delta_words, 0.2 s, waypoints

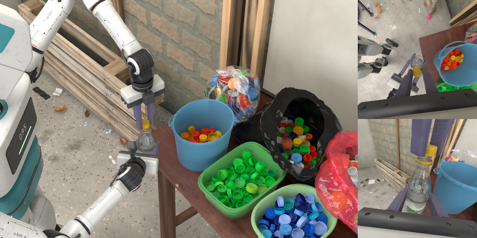R -112 1538 1301, 16 43 89, 98 0 -18, 57. L -114 1406 1282, 0 100 0, 85 0 53, 30. Camera 1654, 0 74 68, 100 0 0

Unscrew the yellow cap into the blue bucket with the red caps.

R up 1 tipaway 0 close 2 L left 1 up 3 near 1 tipaway 0 close 6
